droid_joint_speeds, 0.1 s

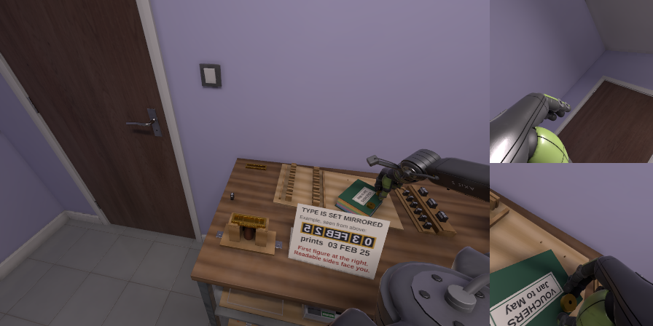R joints 75 112 -96 89 -113 43 -130, 254 -730 74, -2 1 -100, 54 -84 -2, 28, tips 15 25 124, 23 68 125, 7 68 125, -10 40 65, -22 39 57. L joints 20 37 58 140 69 -71 78, 340 377 493, 75 -65 12, -57 -73 -38, 96, tips 15 12 123, 21 -106 124, 4 -106 125, -13 -107 122, -28 -104 102. Torso joints 438. Base. Head -33 36. Camera 92 -49 573, 68 -44 -59, -54 -84 0

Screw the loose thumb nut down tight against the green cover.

[0.02, 0.02, -0.04, -0.08, 0.32, -0.16, -0.52, 0.71, 0.000, 0.000, 0.000, 0.000, 0.000, 0.000, 0.000, 0.000, 0.000, 0.000, 0.000, 0.000, -0.001, 0.000, 0.010, 0.00, 0.00, 0.00, 0.00, 0.00, 0.00, 0.00, 0.00, 0.000, 0.000, 0.000, 0.000, 0.000, 0.000, 0.000, 0.000, 0.000, 0.000, 0.000, 0.000, 0.000, 0.000, 0.000, 0.001, 0.000, 0.000, 0.00, 0.00, 0.00]
